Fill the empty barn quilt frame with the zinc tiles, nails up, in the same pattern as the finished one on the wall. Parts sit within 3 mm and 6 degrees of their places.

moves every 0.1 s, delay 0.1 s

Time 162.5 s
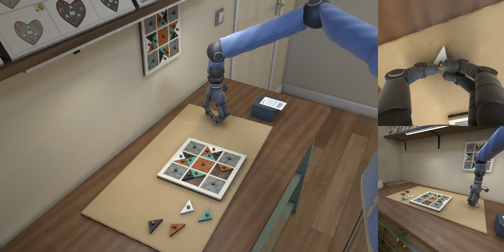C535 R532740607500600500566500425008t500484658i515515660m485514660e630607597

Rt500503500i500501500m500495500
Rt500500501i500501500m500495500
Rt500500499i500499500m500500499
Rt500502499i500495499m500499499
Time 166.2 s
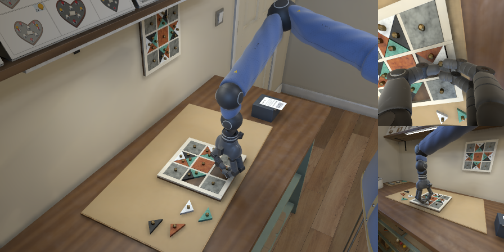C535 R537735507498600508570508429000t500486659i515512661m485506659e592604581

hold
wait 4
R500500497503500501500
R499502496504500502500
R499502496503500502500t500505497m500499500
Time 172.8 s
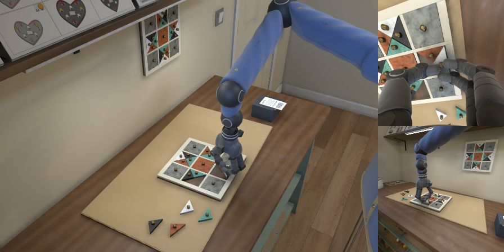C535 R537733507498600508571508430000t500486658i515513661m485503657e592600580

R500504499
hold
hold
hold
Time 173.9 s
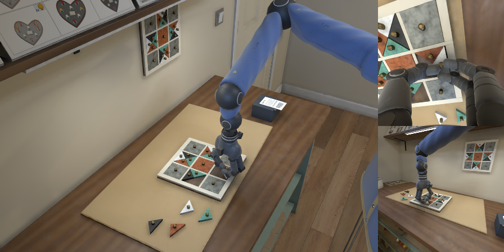C535 R537735507499600507571506430000t500486658i515513661m485503657e592602580

R501502498
R501501496
R501500495
R501501496498500499500
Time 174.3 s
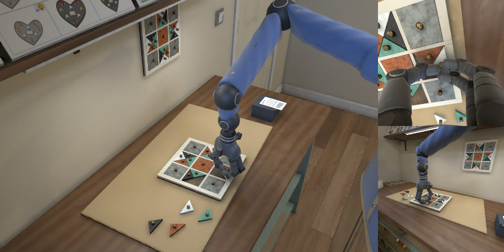C535 R537736506501600506571503430000t500486658i515513661m485503657e591603580

R501502498496500498500
R501503500494500498500
R501503500494500499500
hold
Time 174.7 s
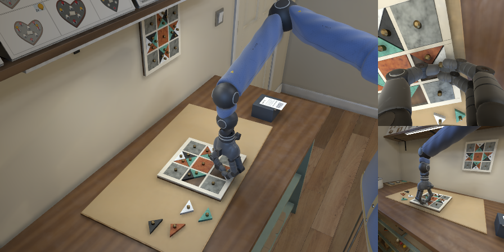C535 R537738506504600500571497430000t500486659i515512661m485503657e594604582

R501500499
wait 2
R501499499t500504498i500494497
R501498499t500499500i500499500
R501495499t500498500i500501500m500502500e500497499
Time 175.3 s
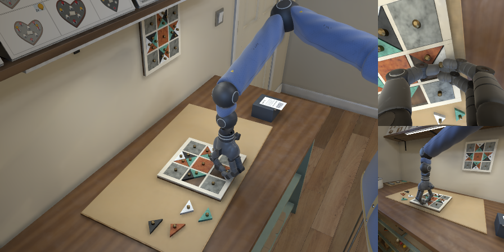C535 R537738506504600498571496430000t500486658i515512661m485503657e596605583

R501492499t500497500i500503500m500503500e501493500
R501489499t500496500i500505500m500505500e502495500
R500488497t500492500i500508500m500514502
R495489487500503500500t500495500i500507499m500513502
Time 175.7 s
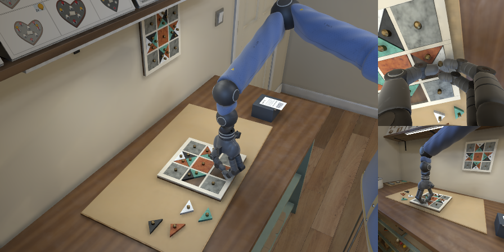C535 R537735506504600498571496430005t500483659i515515661m485506657e596603583

R489491475501506500500i500504499m500511502
R483494461501508500500
R479497452501510501500m500503501e459503472
R479499448501510501500e457502469
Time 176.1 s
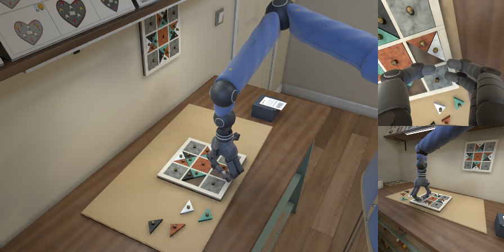C535 R533732497503600498566496425020t500478659i515521660m485519659e588602578

R479499446501510501500e456503465
R478498446501510501500
R478499447501510501500
R480498451501510502500
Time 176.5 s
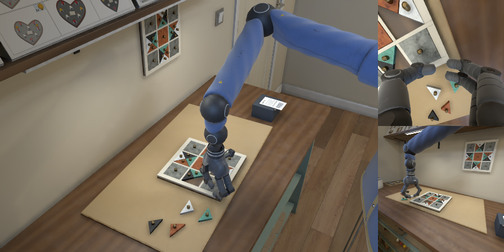C535 R523732474502600499554498416020t500478659i515521660m485520660e568603562

R482499457500510502500e472506468
R487503468500509501500e480505477
R493506480500507501500
R497508490500504501500
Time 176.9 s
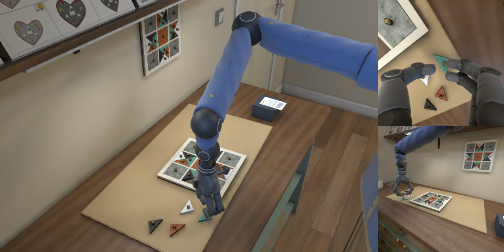C535 R516733457501600500541500409020t500478659i515521660m485520660e555605548

R500507497
R501505499
hold
hold
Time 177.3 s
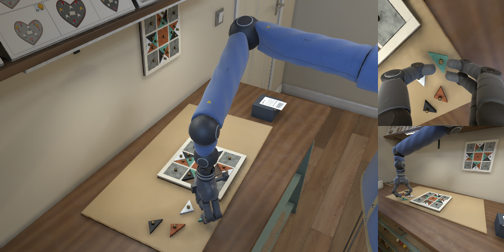C535 R515736454501600500538500407020t500478659i515521660m485520660e553608546

hold
hold
R501506499t500505500i500496500m500496500
R501512499t500506500i500495500m500495500
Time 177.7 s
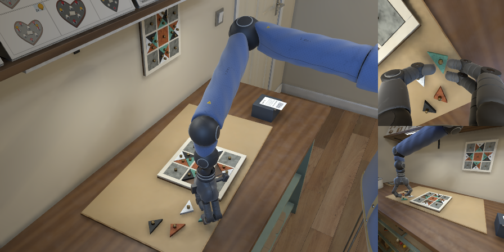C535 R515736454500600500538500407020t500478659i515520660m485520660e553608546

R501512499i500495500
R500506499t500504500i500495500m500495500
Rt500503500i500495500m500495500
Ri500495500
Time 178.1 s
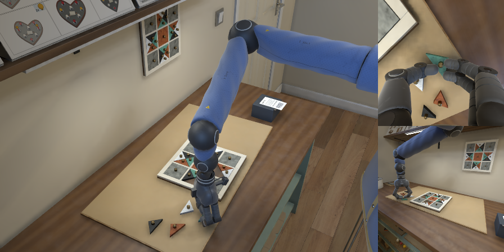C535 R515741454500600500538500407008t500484658i515515660m485514660e553611545

Rt500503500i500499500m500496500
Rt500499500i500501500m500495500
hold
Rt500501500i500499500m500501500
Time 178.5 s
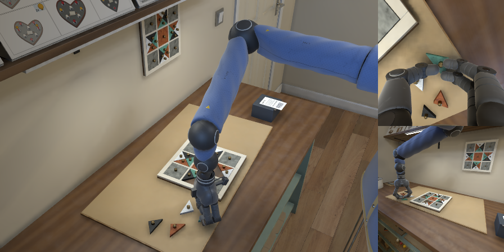C535 R515740454500600500538500407004t500485658i515513660m485509659e553611545

Rt500504499i500496499m500501500
Rt500507497i500494498m500498498
R501497499m500496497
R501493498t500507496i500493497m500496498
R501487498i500492497m500497499
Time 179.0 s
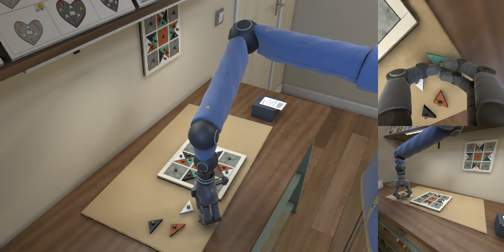C535 R515740454500600500538500407001t500487658i515513660m485506657e553611545

R502482501t500507496
R503479510t500505497i500493497m500501501
R505479521501500499500t500503498i500495498m500503502e514483517
R508485533501499498500e520486523
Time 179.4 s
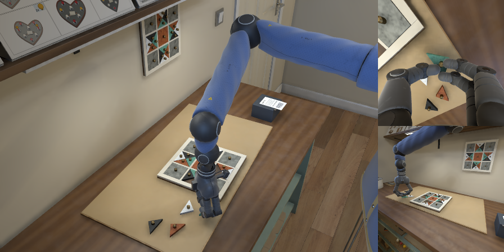C535 R515733457500600500538500407000t500487658i515513660m485505657e555607548

R510492541e527492530
R512498546500499498500e530498531
R511497547501499498500
R511498546501499498500
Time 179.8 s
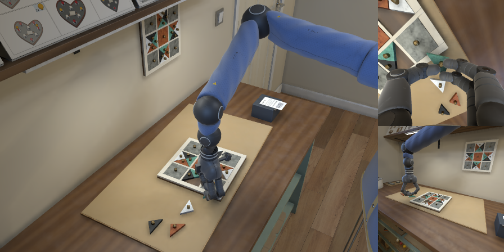C535 R519730476503600501539500408001t500487658i515513660m485507658e565602559

R511499546501499498500
R511499547501499498500e531497525
R511499546501499498500e531496524
R511499542501498498500e527498519
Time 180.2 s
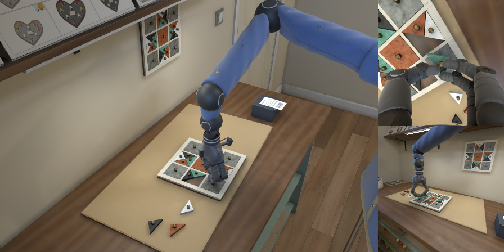C535 R524730496505600501541499409001t500487658i515513660m485507658e579601571

R509499537501498498500
R506502527501499498500
R504505517
R503508506
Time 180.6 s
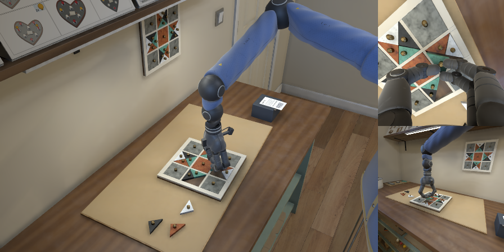C535 R527731511508600502543498410001t500487658i515513660m485507658e589600579

R501508501
R500506499501500500500
R500503499
hold
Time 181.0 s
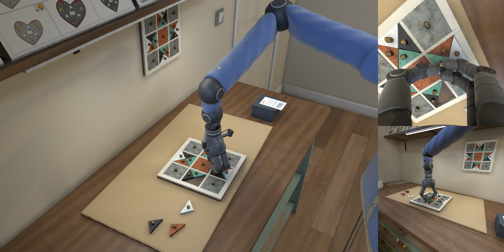C535 R527735512508600503542499409001t500487658i515513660m485507658e589603579

R501499498
hold
hold
hold
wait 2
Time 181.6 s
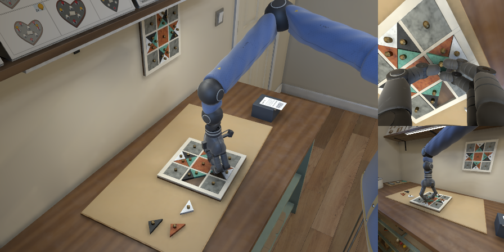C535 R527735512508600503542499409001t500487658i515513660m485507658e589603579

R500499499501498500500
R500500498503497501500
R500502498
R500502498
R498501498
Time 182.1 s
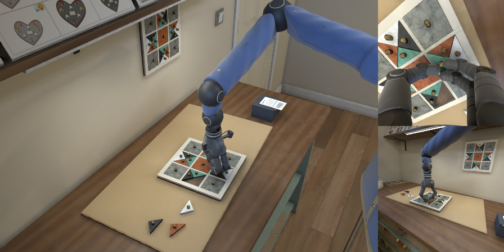C535 R527736512507600506545502411001t500487658i515513660m485507658e587603578

R497500498
R498501498499500502500
R501502498499500505500
R502503500498500506500
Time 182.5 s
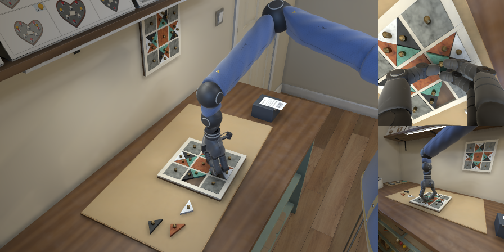C535 R526737511507600505545502411001t500487658i515513660m485507658e587604578

R503503500498500506500m500499500e516504510
Rt500503500i500496499
Rt500503499i500495498m500498499
Rm500498499
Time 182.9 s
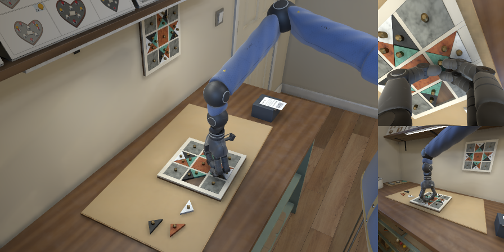C535 R526738511499600503545503411000t500489657i515512659m485507659e592605581

Rt500504498i500494498m500498499
Rm500498499
Rt500504498i500493498m500498499
Rt500504498m500498499
Rt500500499i500496498m500502500
R502499500t500493502i500504500m500510502
R502497500t500487503i500508500m500513502
R501493501t500487504i500509501m500513502
